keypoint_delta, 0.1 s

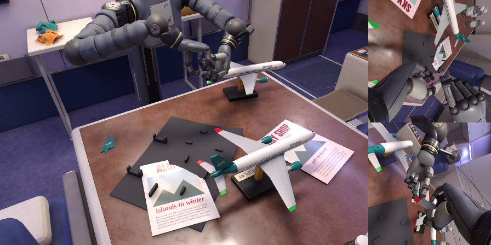R 41 455 833, 25 90 -36, 95 -16 28, 12, tips 16 28 107, 17 64 108, 6 45 64, -10 43 57, -22 41 52. L 45 465 871, -85 0 -53, -25 -88 40, 16, tips 15 -32 124, 24 -62 125, 6 -62 126, -10 -41 66, -21 -39 59. Base. Camera 1444, -4 62 78, 100 7 0

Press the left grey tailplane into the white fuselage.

R500500500511498504489502497t500503498i501494498m500500500r500500500l501499501 L494499496t500499500i500500500m500499500r500500500l500500499
